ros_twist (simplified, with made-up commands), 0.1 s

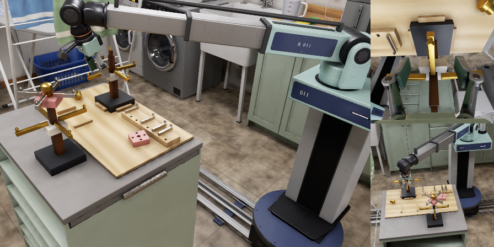R 683 -592 160, -29 0 -96, 0 -100 0, 72. Base. Camera 1222 390 635, -60 -60 -53, -72 69 4

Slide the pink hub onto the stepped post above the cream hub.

twist: {linear: {x: 0.001, y: 0.000, z: 0.027}, angular: {x: 0.00, y: 0.00, z: 0.00}}
gripper: {position: 0.072}
cmd_vel: {linear: {x: 0.000, y: 0.000}, angular: {z: 0.00}}
